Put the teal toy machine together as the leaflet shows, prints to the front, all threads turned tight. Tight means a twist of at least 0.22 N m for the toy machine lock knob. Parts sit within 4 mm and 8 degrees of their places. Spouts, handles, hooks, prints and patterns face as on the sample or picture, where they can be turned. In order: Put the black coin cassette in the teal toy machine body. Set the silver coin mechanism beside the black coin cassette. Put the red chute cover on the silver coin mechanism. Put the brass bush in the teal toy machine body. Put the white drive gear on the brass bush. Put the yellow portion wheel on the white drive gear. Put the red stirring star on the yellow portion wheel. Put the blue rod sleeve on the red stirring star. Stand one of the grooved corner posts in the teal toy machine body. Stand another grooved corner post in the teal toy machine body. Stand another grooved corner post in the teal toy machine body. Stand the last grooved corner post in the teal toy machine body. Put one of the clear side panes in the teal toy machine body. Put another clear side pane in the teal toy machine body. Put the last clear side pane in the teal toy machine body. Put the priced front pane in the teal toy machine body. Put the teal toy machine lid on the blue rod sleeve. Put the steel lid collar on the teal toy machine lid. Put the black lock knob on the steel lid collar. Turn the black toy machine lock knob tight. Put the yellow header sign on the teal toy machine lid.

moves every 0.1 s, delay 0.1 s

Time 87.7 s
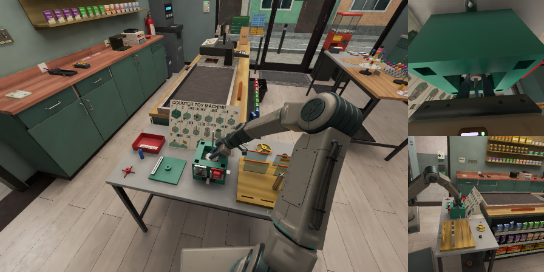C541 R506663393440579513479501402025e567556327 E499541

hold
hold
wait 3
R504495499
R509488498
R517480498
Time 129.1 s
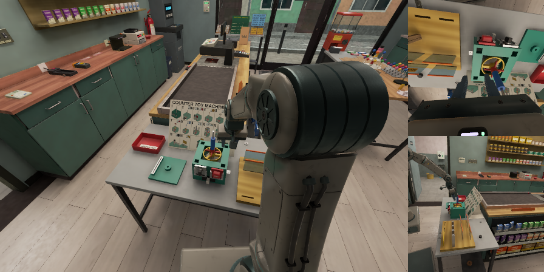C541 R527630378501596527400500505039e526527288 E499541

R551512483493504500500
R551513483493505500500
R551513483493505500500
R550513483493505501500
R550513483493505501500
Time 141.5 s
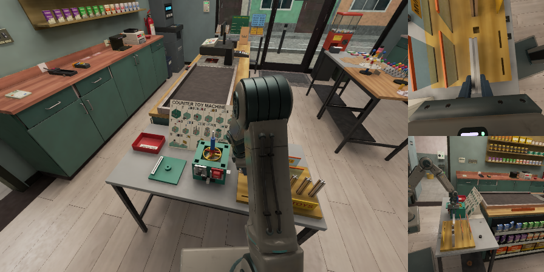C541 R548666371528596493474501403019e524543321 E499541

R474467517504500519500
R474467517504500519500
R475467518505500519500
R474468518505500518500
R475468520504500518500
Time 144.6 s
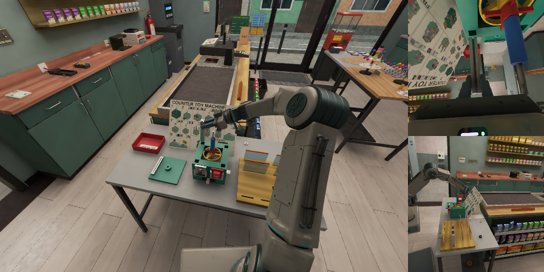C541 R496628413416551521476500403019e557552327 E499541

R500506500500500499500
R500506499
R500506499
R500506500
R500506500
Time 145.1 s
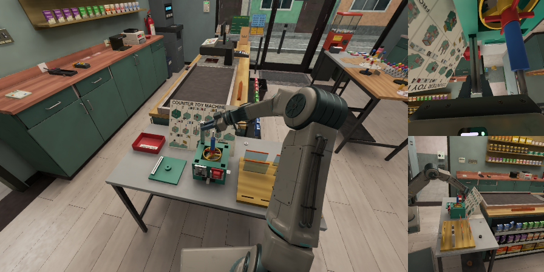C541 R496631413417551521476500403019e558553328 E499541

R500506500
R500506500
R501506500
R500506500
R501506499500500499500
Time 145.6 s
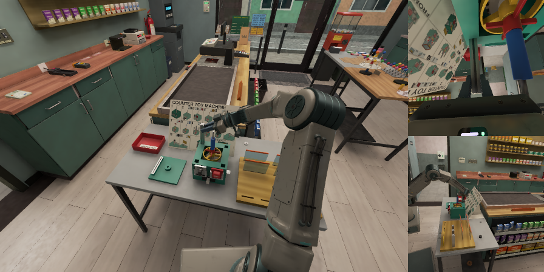C541 R496634413417551521476500403019e558555329 E499541

R500506499
R501506500
R501506500
R501506500
R501506500
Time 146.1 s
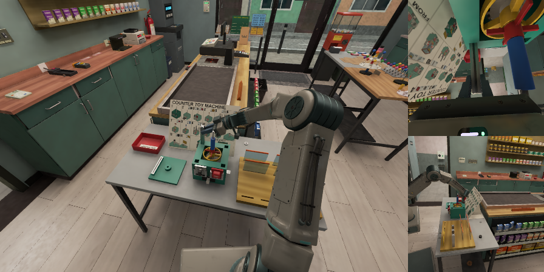C541 R496637413417552520476501403019e559556330 E499541

R501506500
R501504500
hold
hold
R500501499500500499511
hold
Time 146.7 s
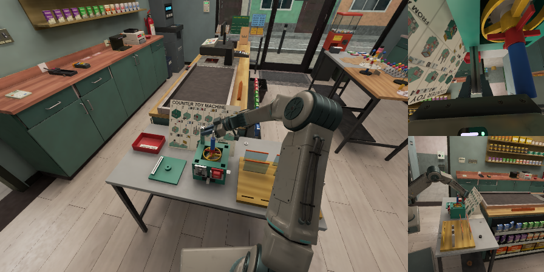C541 R496639413417551521476501403019e560557331 E499541

R500500500
hold
hold
hold
hold
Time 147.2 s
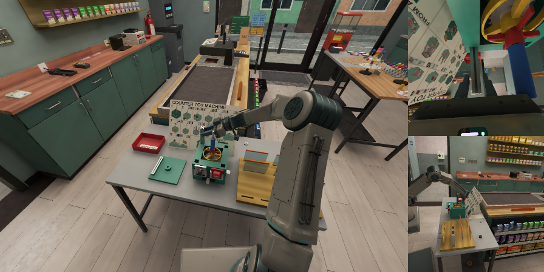C541 R496639413417552521476501403030e559557331 E499541

hold
hold
hold
hold
hold
hold
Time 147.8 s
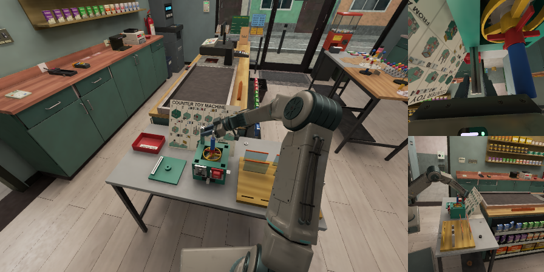C541 R496639413417552521476501403030e559557331 E499541

hold
hold
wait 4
R500493500
R501486500
R503476499
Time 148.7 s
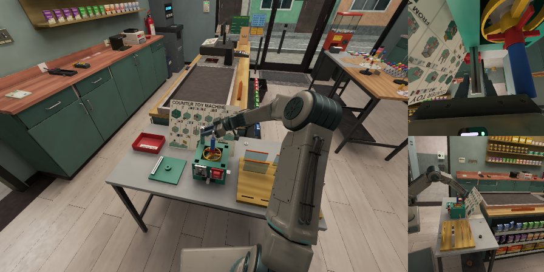C541 R496638413417552521476501403030e559557331 E499541

R509472497499500498500
R526476491498500494500
R542487484498500489508
R551498479497500487500
R552505476497500486500
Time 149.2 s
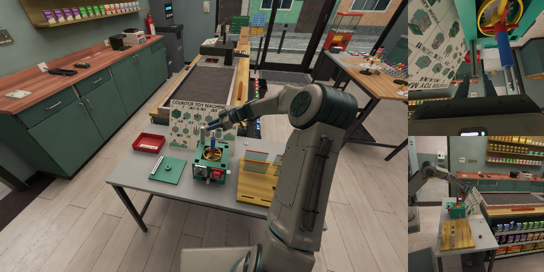C541 R505628409422559520476501403032e558548323 E499541

R551510474496500486500
R551511472496500485500
R550511471496500485500
R550511471497499485500
R550511470497499485500
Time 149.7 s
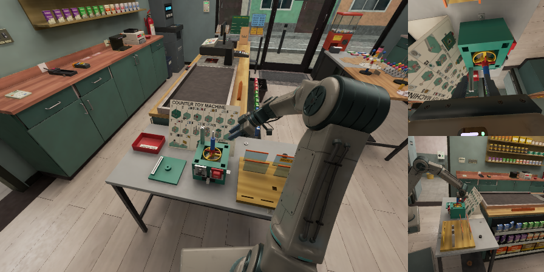C541 R531631395439577516476501403038e557540312 E499541

R550511470496500485500
R550510470496500485500
R550510471496500486500
R551511471497500486500
R550511471497500485500
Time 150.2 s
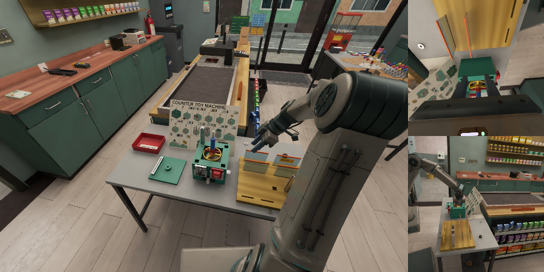C541 R556637380460591510476501403038e556536304 E499541

R550510470496499485500
R550510471496500485500
R551511471496500485500
R549511471497500486500
R543512474497500487500
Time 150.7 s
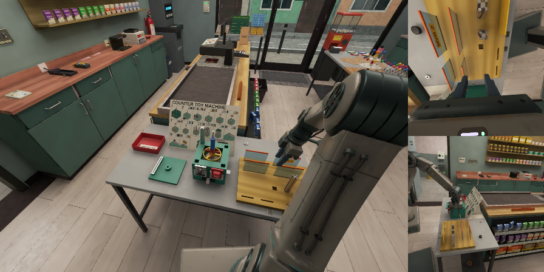C541 R582642365484599504476500403038e556534299 E499541

R536514479497500489500
R525514486498500492500
R515513491499500495500
R507509496
R502507499
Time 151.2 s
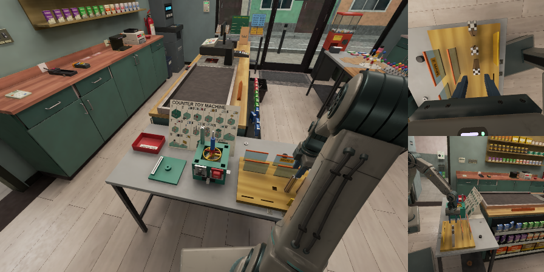C541 R598649355500600500476500403038e558534299 E499541

hold
hold
hold
hold
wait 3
R500507500
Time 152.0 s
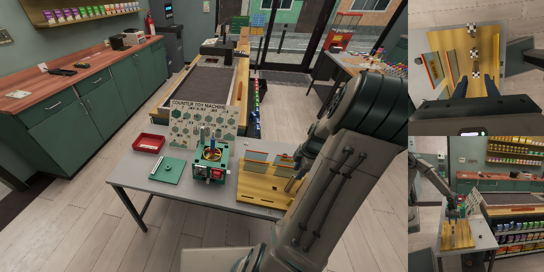C541 R598650355501600500476500403038e559535300 E499541

R500514499
R500522499e505508512
R500524500500499500500e506509514
R500522500e506509513
R500516500
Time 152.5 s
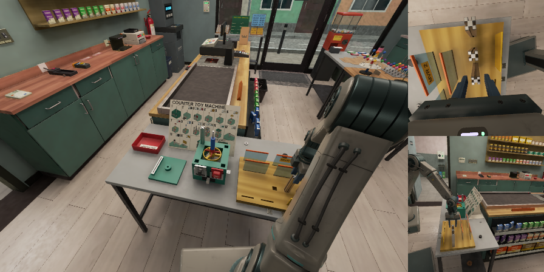C541 R598659354501600500477500403038e561537304 E499541

R500509499
R500505500
hold
hold
hold
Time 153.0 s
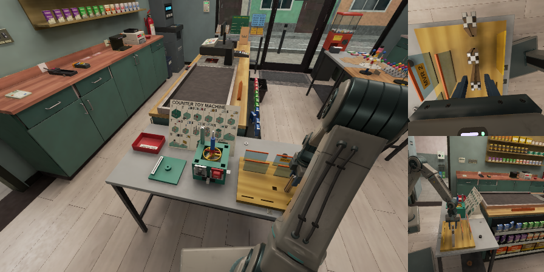C541 R598663354501600500477500403038e562539307 E499541

R500500500500500500462
R500500500
hold
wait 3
R500493500
R499485500
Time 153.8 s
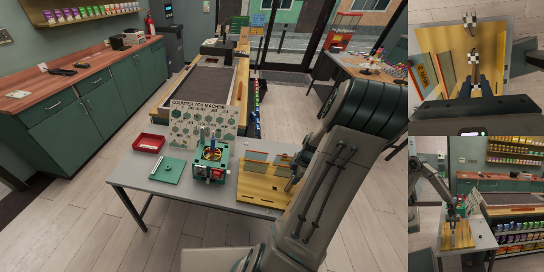C541 R598663354501600500477500403020e562539307 E499541

R492476502
R482472504
R469471507
R458473509
R451475510
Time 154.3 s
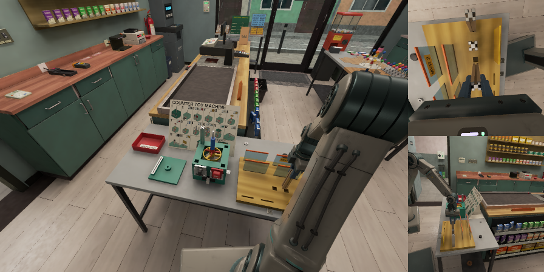C541 R592652356501600500477500403020e555534301 E499541

R449477510
R449478510
R449479511
R449479511500500500500
R448479511
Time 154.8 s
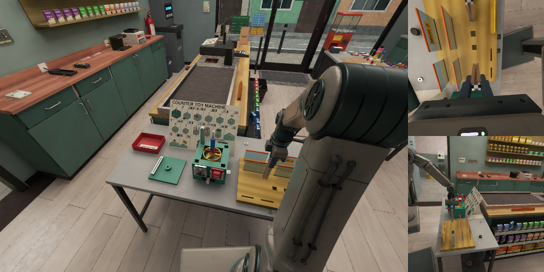C541 R567640362501600500477500403020e543529295 E499541

R449478511
R449479511
R449480511500500500500
R448481511
R448483511
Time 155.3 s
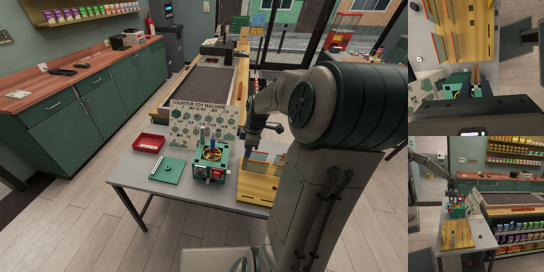C541 R540629368501600500477501403020e536527291 E499541

R447486511
R446490511
R445494512
R445497513
R446500514
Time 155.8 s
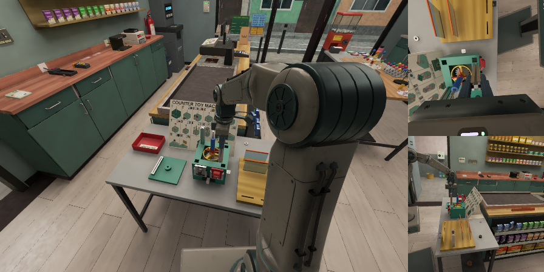C541 R514623374501600500477501403020e530529295 E499541

R453503513
R460505511
R472507509
R481508506
R491507503
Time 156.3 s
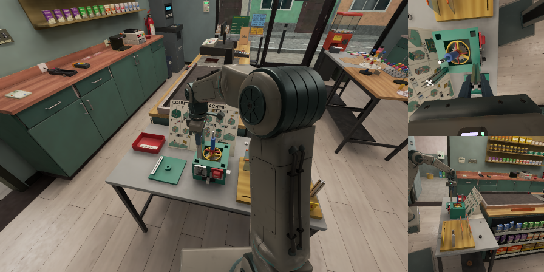C541 R491625380501600500477501403020e523533305 E499541

R496505501
R499502500500501501500
R500501500
hold
hold
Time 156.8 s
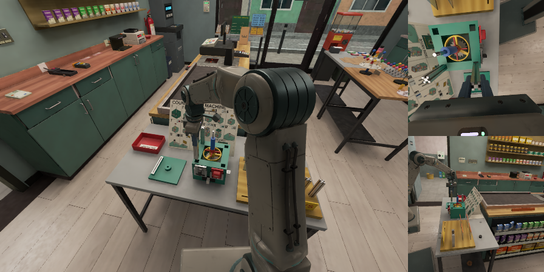C541 R489627381500600500476500403020e522534307 E499541

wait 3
R500501500
R500503500
R501505500
R501506500
R501506500
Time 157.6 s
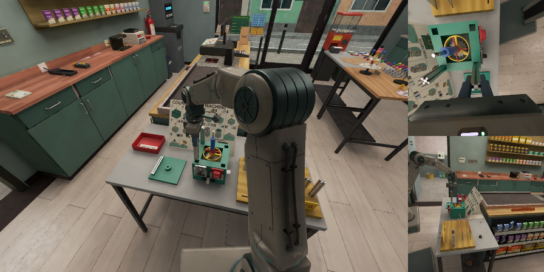C541 R489628381500600500476500403020e522535308 E499541

R500506500
R500505500
R500505500
R500506500
R500506500
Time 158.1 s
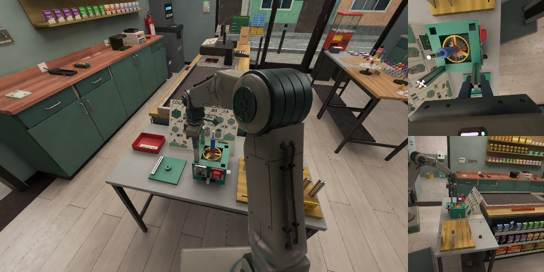C541 R489631381500600500476500403020e522535309 E499541

R500506500
R500506500
R500506500
R500506500
R500506500
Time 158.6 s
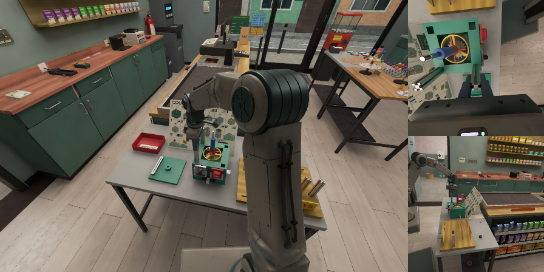C541 R489635381500600500476500403020e522536310 E499541

R500506500
R500505500
R501505499
R501504499
hold
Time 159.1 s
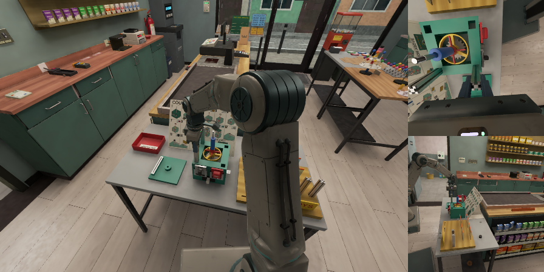C541 R489638381500600500476500403020e521537311 E499541

R500501500
hold
hold
R500501500500500500510
hold
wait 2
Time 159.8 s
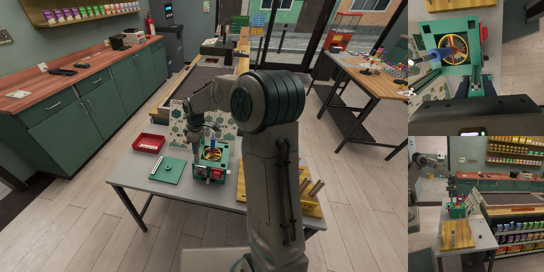C541 R489638381500600500476500403030e521537312 E499541

hold
hold
hold
R500493500
R500485500
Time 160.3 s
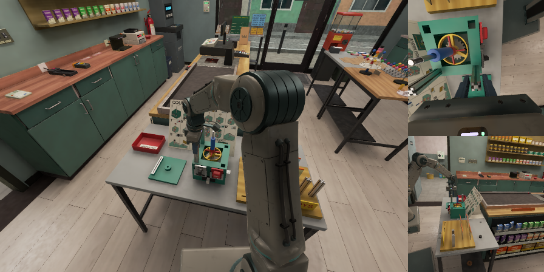C541 R489638381500600500476500403030e521537312 E499541

R503475500
R509471498
R527477494
R544487490500500500508
R555498488
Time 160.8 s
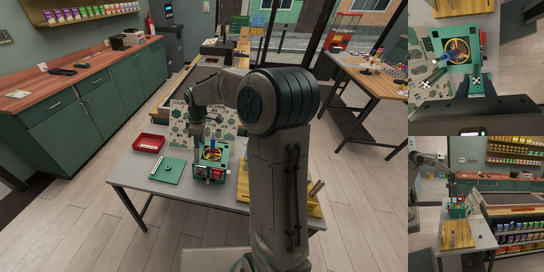C541 R493628380500600501476501403030e524533306 E499541

R556505488
R555508488
R555509487
R556509487
R556510487
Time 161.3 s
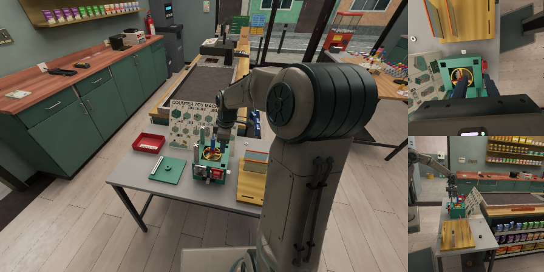C541 R521629373500600501476501403038e532529297 E499541

R555509488
R555509488
R555509488
R556509487
R556509488
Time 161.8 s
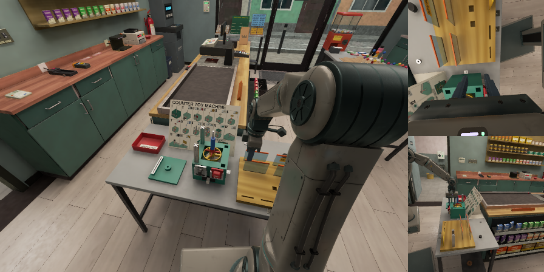C541 R549634367500600500477500403038e539528293 E499541

R555509488
R555510488
R555510487
R556509487
R555509488
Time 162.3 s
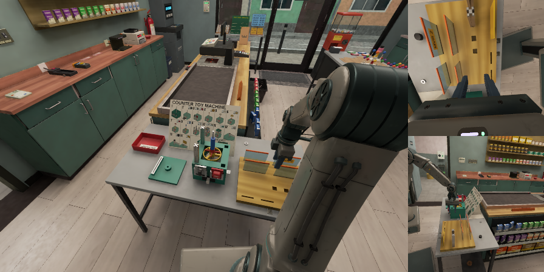C541 R577639360500600500476500403038e547529294 E499541

R555510488
R553512488
R547513489
R539514492
R527513494
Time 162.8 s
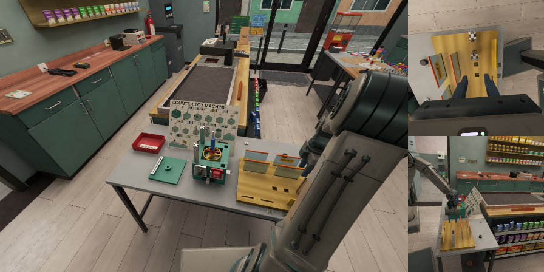C541 R603645353500600500476500403038e559534298 E499541

R517512496
R507509498
R502506500
R500503501
hold
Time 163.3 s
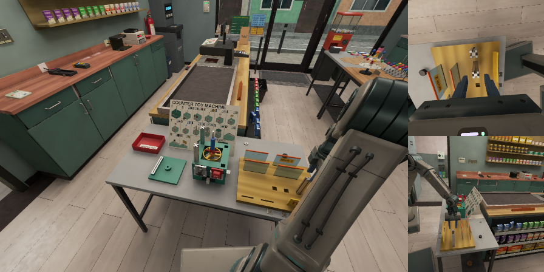C541 R612650351500600500476500403038e564537301 E499541

hold
hold
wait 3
R500507500
R499514499
R499522499500499500500
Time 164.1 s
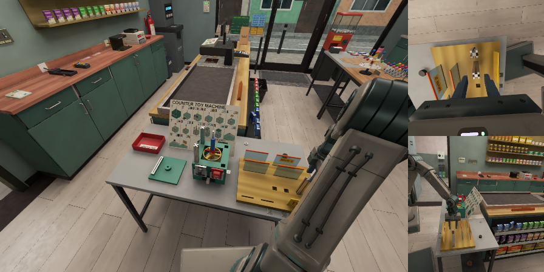C541 R612652351501600500476500403038e565537301 E499541

R500524500
R500522500
R500516500
R500509500
R500505499
